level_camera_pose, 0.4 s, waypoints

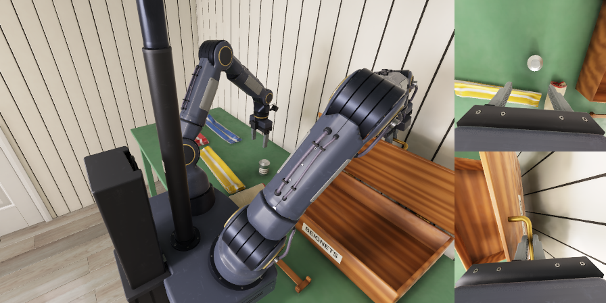R 516 395 676, 42 87 26, 74 -50 45, 10. L 148 598 1007, 0 100 0, 53 0 -85, 75. Base. Camera 794, 0 55 84, 100 1 0
R629599419542587526574450545010 L537649502500600500553500415075 B500500500

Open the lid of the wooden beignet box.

R631599420543587526574450546000
